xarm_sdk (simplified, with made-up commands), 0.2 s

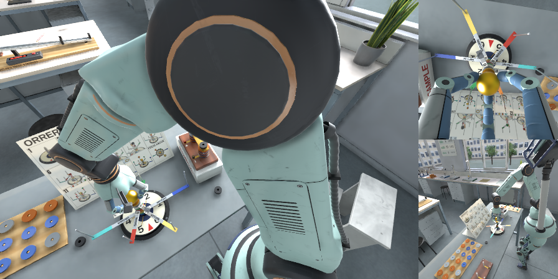R 333 258 1017, 0 -1 -100, 41 91 -1, 38, tips 0 -27 147, 24 13 146, -23 14 146. Base. Camera 34 168 1541, 52 -34 -78, -55 -84 0
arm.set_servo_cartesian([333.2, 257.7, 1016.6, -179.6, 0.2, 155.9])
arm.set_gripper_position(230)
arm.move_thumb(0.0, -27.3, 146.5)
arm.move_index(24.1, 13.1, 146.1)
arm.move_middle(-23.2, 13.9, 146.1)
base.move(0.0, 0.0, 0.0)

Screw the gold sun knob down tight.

arm.set_servo_cartesian([333.2, 257.7, 1016.6, -180.1, 0.5, 126.5])
arm.set_gripper_position(144)
arm.move_thumb(0.0, -19.9, 143.9)
arm.move_index(13.5, 8.0, 142.5)
arm.move_middle(-14.4, 8.6, 142.7)
